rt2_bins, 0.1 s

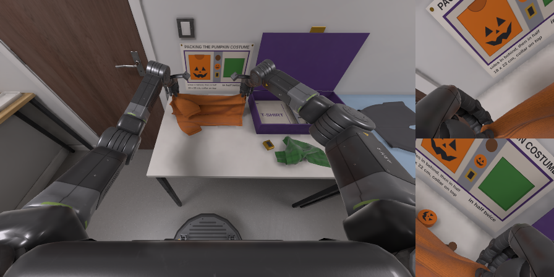R 709 -190 968, 8 0 -100, 100 3 8, 0, tips 17 46 122, 21 59 126, 3 53 125, -13 49 122, -28 51 110. L 712 170 967, 8 0 -100, -100 0 -8, 0, tips 16 -47 121, 22 -59 126, 5 -55 124, -12 -51 122, -28 -53 109. Base. Head 0 52. Camera 76 -1 1421, 60 0 -80, 0 -100 0

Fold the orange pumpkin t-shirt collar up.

0 124 128 125 128 124 129 255 128 128 128 128 128 128 128 128 128 128 128 128 128 128 128 124 128 125 128 124 129 255 128 128 128 128 128 128 128 128 128 128 128 128 128 128 128 128 128 128 128 128
